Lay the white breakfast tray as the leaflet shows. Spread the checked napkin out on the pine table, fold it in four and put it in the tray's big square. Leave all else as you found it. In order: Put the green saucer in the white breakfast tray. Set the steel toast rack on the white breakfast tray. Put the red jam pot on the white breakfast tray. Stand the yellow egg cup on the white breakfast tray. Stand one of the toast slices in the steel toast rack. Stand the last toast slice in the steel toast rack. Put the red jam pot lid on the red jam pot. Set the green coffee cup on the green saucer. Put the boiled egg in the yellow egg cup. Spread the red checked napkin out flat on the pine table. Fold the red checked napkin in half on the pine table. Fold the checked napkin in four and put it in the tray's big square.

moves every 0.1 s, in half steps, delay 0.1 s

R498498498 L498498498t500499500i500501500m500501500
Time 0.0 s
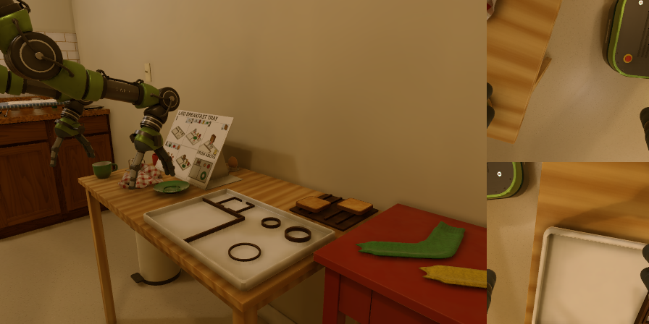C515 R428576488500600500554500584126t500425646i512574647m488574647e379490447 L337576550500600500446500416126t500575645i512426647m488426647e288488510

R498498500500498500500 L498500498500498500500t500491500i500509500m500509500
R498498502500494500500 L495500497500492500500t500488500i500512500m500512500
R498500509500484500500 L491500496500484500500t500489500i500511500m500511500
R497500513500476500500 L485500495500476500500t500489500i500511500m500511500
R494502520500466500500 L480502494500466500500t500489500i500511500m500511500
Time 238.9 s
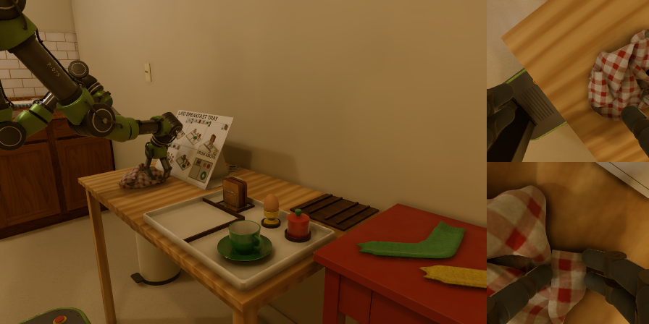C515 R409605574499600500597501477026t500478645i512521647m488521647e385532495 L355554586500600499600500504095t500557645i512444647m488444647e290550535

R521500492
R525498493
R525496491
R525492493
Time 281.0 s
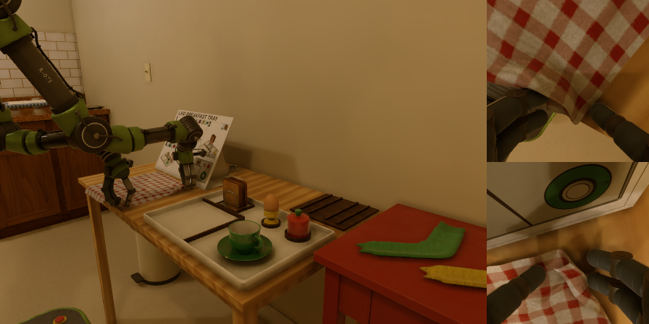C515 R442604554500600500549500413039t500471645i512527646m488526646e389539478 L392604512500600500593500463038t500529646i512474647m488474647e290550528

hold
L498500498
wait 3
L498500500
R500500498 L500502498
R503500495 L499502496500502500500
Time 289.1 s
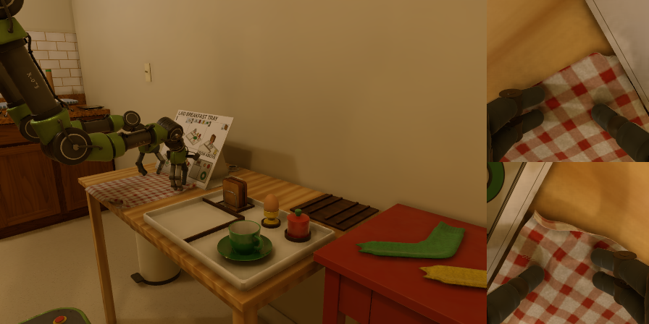C515 R436604553500600500481500402042t500470645i512529647m488529646e377545470 L395605600499600500600501502041t500530645i512471647m488471647e309545547

R465458456500480502500 L498466498500502498500
R451470441499470504500 L498466498
R440482426499460504500 L498466498
R435490419497454507500 L495468495500498500500
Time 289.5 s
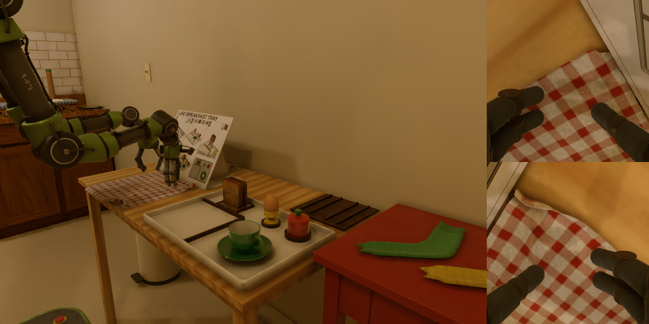C515 R430597546499600500493500400042t500470645i512529647m488529646e374547465 L395600600500600500600500501042t500530646i512471647m488471647e308545547

R432496416497452507500 L488474490500496500500
R432498416497452507500 L480480484500494500500
R429498414497452507500 L471488479500492500500
R429496414497450507500 L466492474500490500500
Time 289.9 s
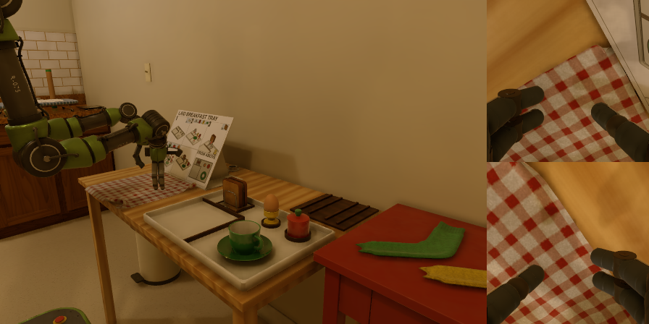C515 R419597533496600498519499402042t500470645i512529647m488529646e367549456 L393596599500600500600500503042t500530646i512471647m488471647e307546546

R431496414497450507500 L461496471500490500500
R431498414497452507500 L459498470500490500500
R432498416497452507500 L459498470500490500500
R432504418497458507500 L459498470500488500500
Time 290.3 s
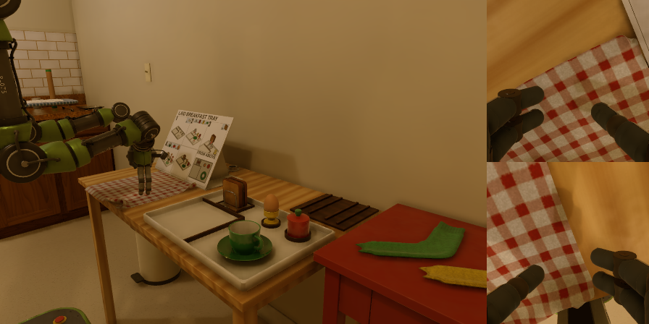C515 R408596520494600496544499410042t500470645i512529647m488529646e359550448 L387595595500600500600500509042t500530646i512471647m488471647e301548542

R435510423497464505500 L461498471500488500500
R444520436499476504500 L459498470500488500500
R455530450 L459498470500490500500
R471538467 L459498472500490500500
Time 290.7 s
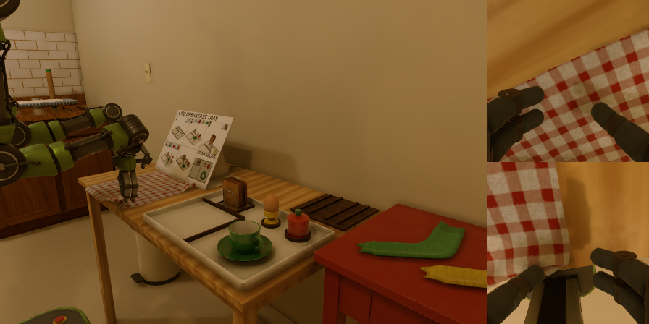C515 R398598508492599494561500420042t500470645i512529647m488529646e351549440 L381595590501600500599499515042t500530646i512471647m488471647e295549537

R482542481 L462498473500490500500
R492538491 L467498476500490500500
R497530496 L474498481
R500520498 L483498485
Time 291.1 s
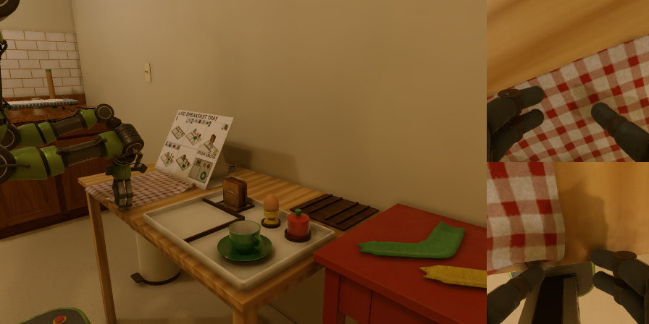C515 R395604505492599493561500421042t500470645i512529647m488529646e347549437 L375595586501600500598499521042t500530646i512471647m488471647e289550532

L490498492500498500500
R498508500500498500500i500501500 L495500495
hold
Ri500501501
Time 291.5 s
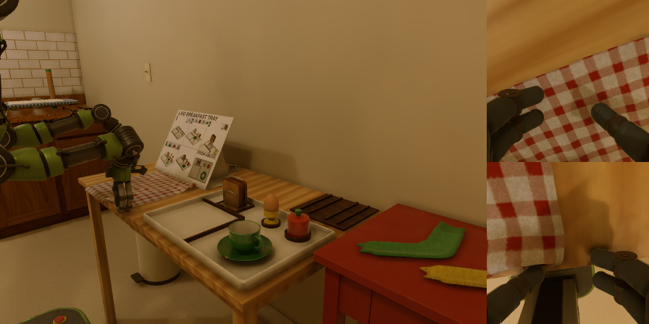C515 R395605505492599493562499421041t500470645i512529646m488529646e347549437 L373595585501600500598499522042t500530646i512471647m488471647e286550531

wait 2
R500504500t500499501i500501502
R500502500
R502500498
R503502493t500499500
R507500486t500499500
R510500478
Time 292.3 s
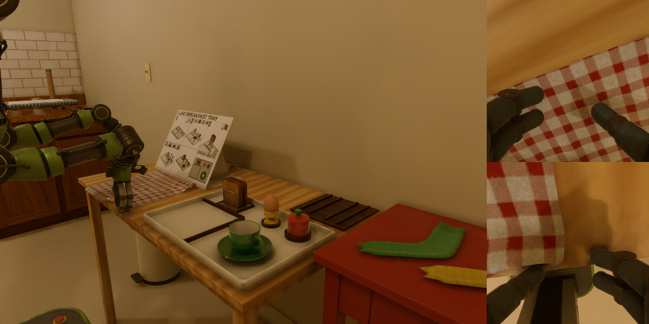C515 R395605505492599493562499421042t500470646i512528647m488529646e347549437 L373595585501600500598499522042t500530646i512471647m488471647e286550531

R510500471
R508500468t500500499i500504501
R504500469i500505501
R501500473t500501500
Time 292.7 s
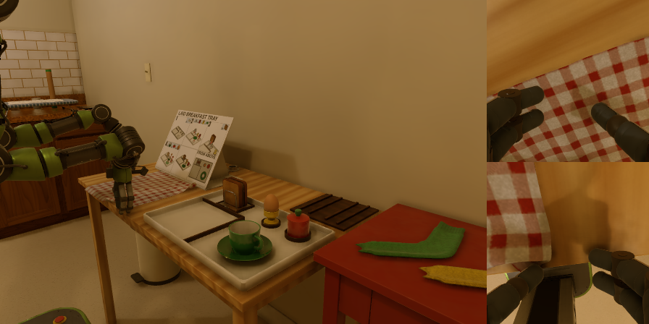C515 R397605502492599493562500422041t500469646i512527647m488529646e346548437 L373595585501600500598499522042t500530646i512471647m488471647e286550531

Ri500505501
hold
hold
hold
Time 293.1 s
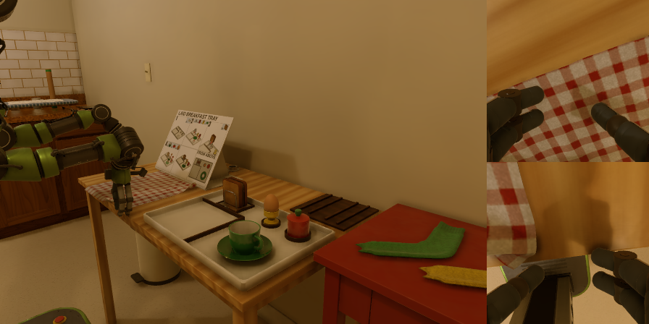C515 R397605498492599493562500422042t500470646i512529647m488529646e344548436 L373595585501600500598499522042t500530646i512471647m488471647e286550531

R500492498
R498484498
R496472503499502496500i500501500
R491464508498502492500i500498499
R486466519496504482500
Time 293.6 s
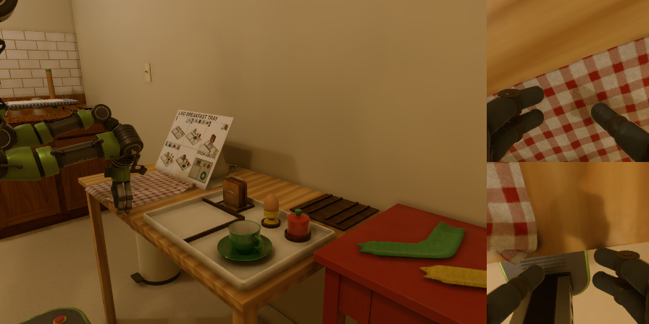C515 R397602499493599493562499421043t500470646i512531648m488529646e344548436 L373595585500600500598500522042t500530646i512471647m488471647e286550531

R477476529493504475500i500498499
R478492531492504473500
R482508530495504476500
R490520522499502484500
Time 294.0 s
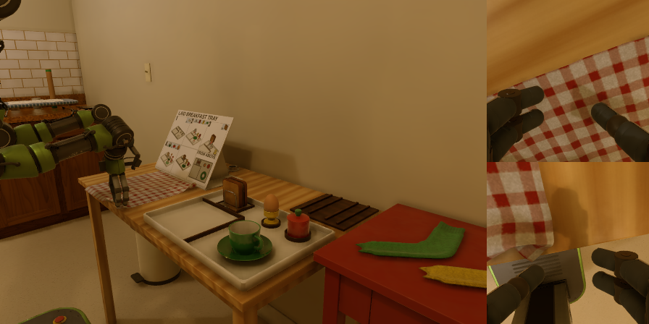C515 R395599503505599489559488420042t500470646i512529646m488529646e344548432 L373595585501600500598499522042t500530646i512471647m488471647e286550530

R497528515
R502528508
R503522504
hold
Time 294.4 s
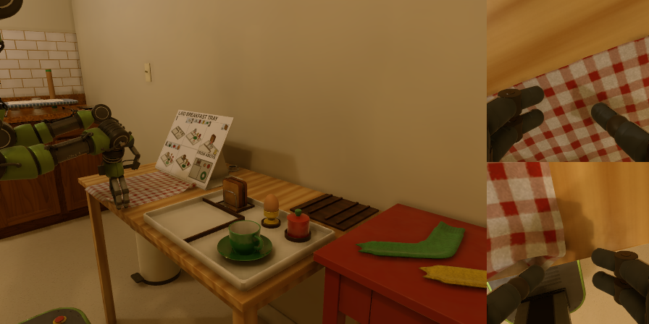C515 R394603505510599488558485420042t500470646i512529646m488529646e345547430 L373595585500600500598500522042t500530646i512471647m488471647e286550531

R500506500
hold
Rt500499500
R500502498
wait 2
Rt500498500
hold
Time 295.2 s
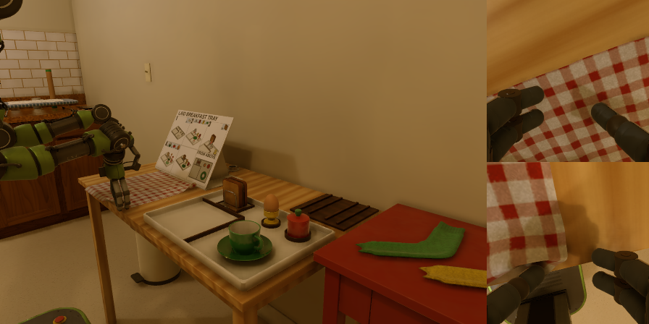C515 R395604506510599489558485420042t500470645i512529646m488529646e345547431 L373595585501600500598499522042t500530646i512471647m488471647e286550531

hold
R501502494t500498501
R505500487
R510500480
R515500472
R516500470
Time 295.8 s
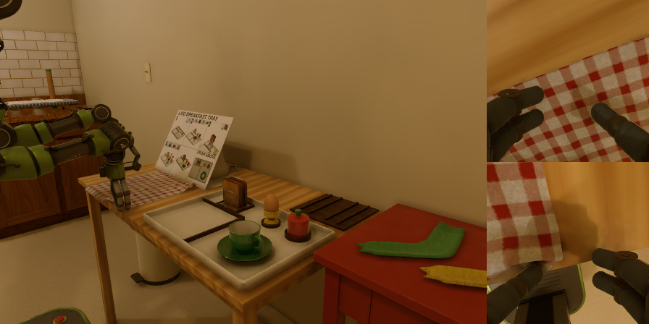C515 R396604504510599489558485420043t500469646i512529646m488529646e344547431 L373595585501600500598499522042t500530646i512471647m488471647e286550531

R514500469
R510498469t500501500
R505498473
R502498481
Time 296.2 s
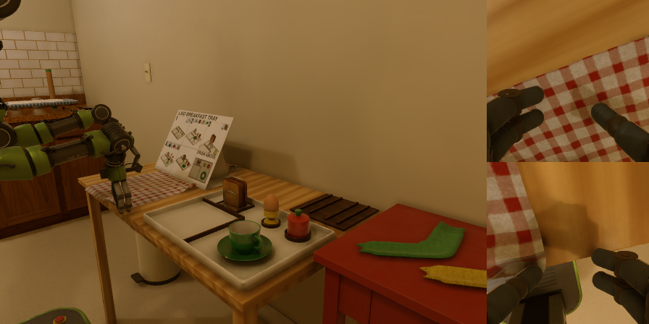C515 R398604499510599489558485420043t500469646i512529646m488529646e342547431 L373595585500600500598500522042t500530646i512471647m488471647e286550531

Rt500501500
hold
hold
hold
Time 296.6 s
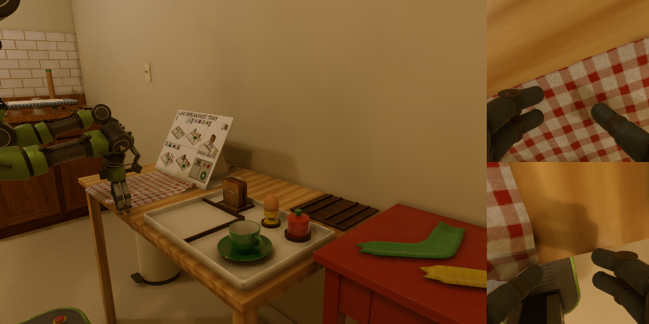C515 R398604498510599489558485420042t500470646i512529646m488529646e341547430 L373595585500600500598500522042t500530646i512471647m488471647e286550531

hold
R497494496
R497488495
R499476494
R500466498500502500500
R506454507500506500500
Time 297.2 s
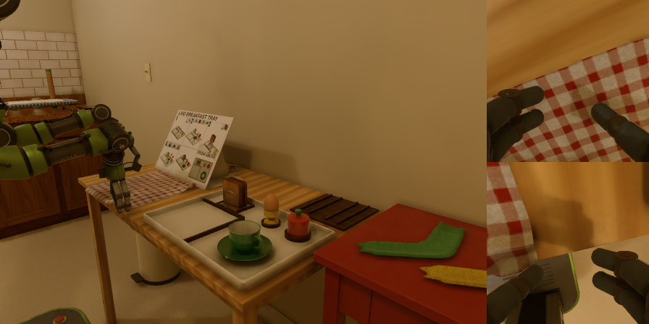C515 R398602497510599489558485420042t500470646i512529646m488529646e340547430 L373595585501600500598499522042t500530646i512471647m488471647e286550531

R509450516500510500500
R516456527502518500500
R520466537504526501500
R523480544506534501500
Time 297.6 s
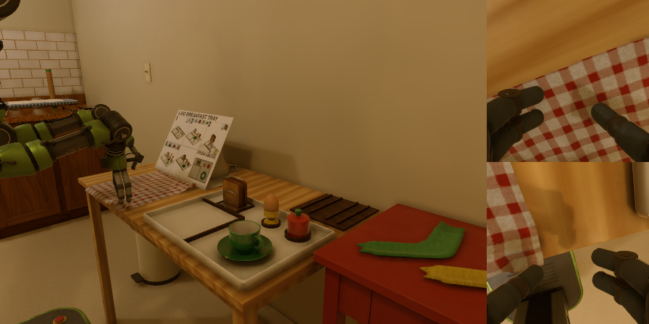C515 R400595500509599488553485416042t500470646i512529646m488529646e342547432 L373595585500600500598500522042t500530646i512471647m488471647e286550531

R526490550506540501500
R527498552506544501500
R527500554506546501500
R527502554509548502500
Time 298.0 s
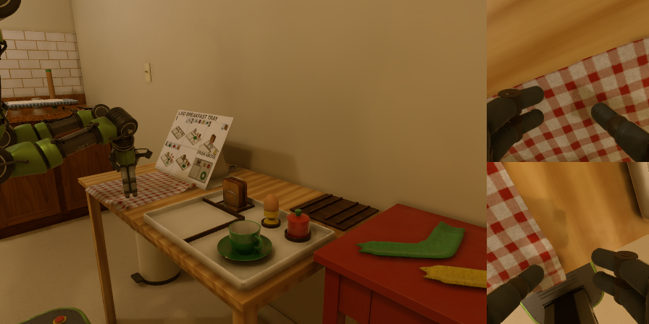C515 R404593508506599490533488407042t500470646i512529646m488529646e347548435 L373595585500600500598499522042t500530646i512471647m488471647e286550531

R527502554509548502500
R527502554508548500500
R527502554508546500500
R525502554508546500500
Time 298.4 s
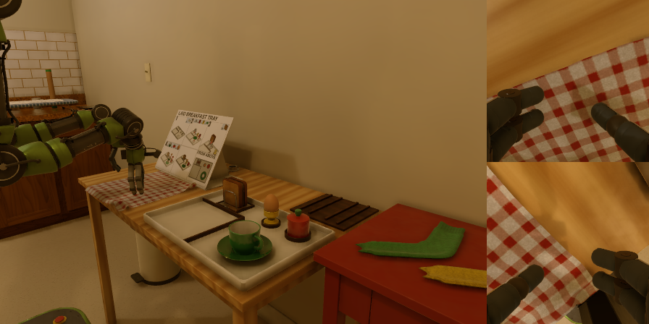C515 R409594516503600492508492401042t500470646i512529646m488529646e351549439 L373595585500600500598499522042t500530646i512471647m488471647e286550530

R527500554508546500500
R527500554508546500500
R527500554508546500500
R524502548506542501500
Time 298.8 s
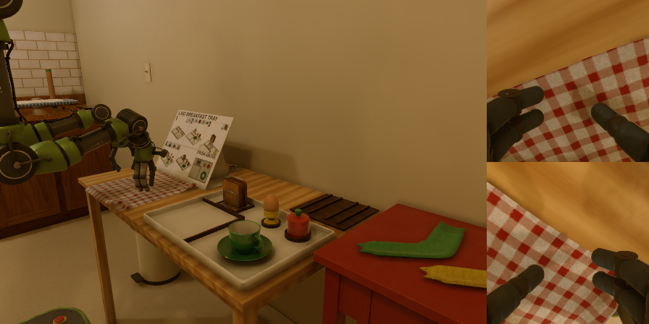C515 R414594525501600496482496402042t500470646i512529646m488529646e355550444 L373595585501600500598499522042t500530646i512471647m488471647e286550530

R521502543506538501500
R517500533504530501500
R511500524504522499500
hold
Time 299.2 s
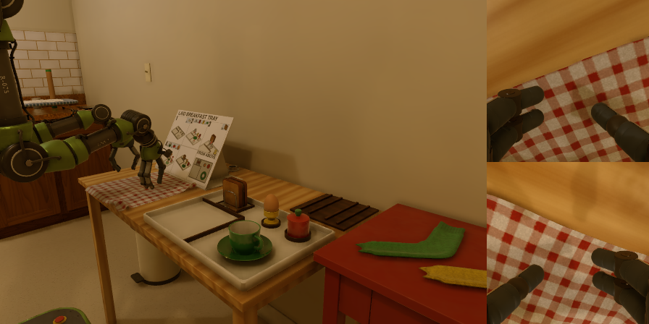C515 R417594532499600499463499407042t500470646i512529646m488529646e359550448 L373595585500600500598499522042t500530646i512471647m488471647e286550530

hold
hold
R500498500
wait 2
R500508498 L500508500
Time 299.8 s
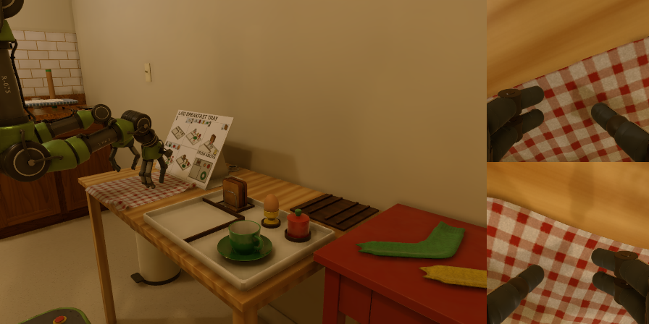C515 R418595533500600500459499409042t500470646i512529646m488529646e360550449 L373595585501600500598499522042t500530646i512471647m488471647e286550530

R500518498 L500518498
R499534496500498500500 L500532498500498500500
R500544498 L499544496
R500550498500496500500 L500546498
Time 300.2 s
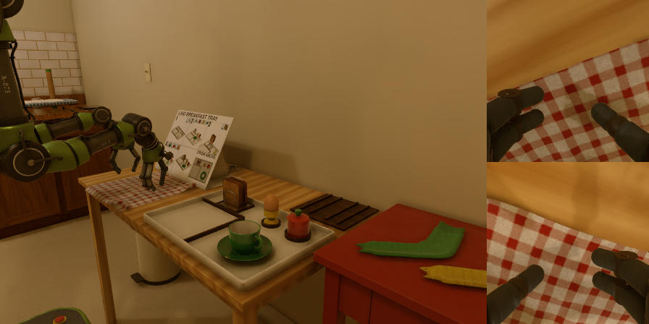C515 R418598533500600499460499408042t500470646i512529646m488529646e359550449 L373598585500600500597500522042t500530646i512471647m488471647e286550530

R500546498 L500544498
R500536498502498500500 L500534498500500500500
R500524498 L500524498
hold
